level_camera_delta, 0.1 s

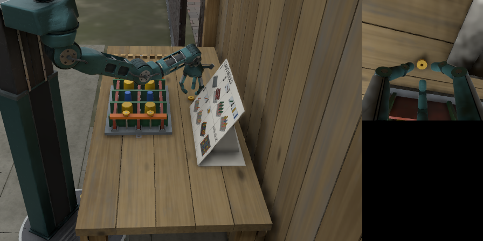R 98 996 1663, -1 100 0, -23 0 -97, 43, tips 0 -30 152, 25 15 152, -26 15 153. Base. Camera 1054, 3 58 82, 100 -5 0

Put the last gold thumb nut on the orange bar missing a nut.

R500507500t500500500i500500500m500500499 B500500500
